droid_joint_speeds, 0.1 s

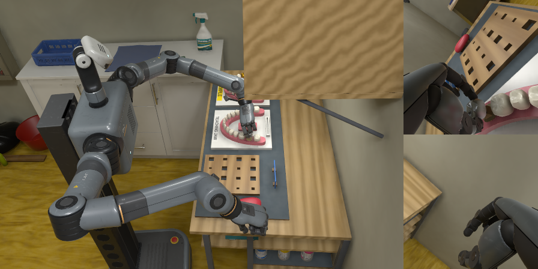R joints 85 114 -85 120 88 -50 30, 540 -429 330, 0 -1 -100, 100 -1 0, 13, tips 17 26 123, 25 66 125, 6 44 75, -13 40 67. L joints 47 65 -55 88 115 -55 -84, 602 231 88, 25 -8 -96, 9 99 -6, 15, tips 16 -24 123, 25 -67 125, 6 -44 64, -13 -41 58. Torso joints 770. Camera 473 -1008 1270, -6 73 -69, 100 -1 -9

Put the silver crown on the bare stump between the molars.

[0.00, -0.01, 0.00, -0.01, 0.00, 0.00, 0.00, 0.86, 0.000, 0.000, 0.000, 0.000, 0.000, 0.000, 0.000, 0.000, 0.000, 0.000, 0.000, 0.000, -0.01, 0.00, 0.01, -0.02, 0.01, -0.01, -0.03, 1.00, 0.000, 0.000, 0.000, 0.000, 0.000, 0.000, 0.000, 0.000, 0.000, 0.000, 0.000, 0.000, 0.000]
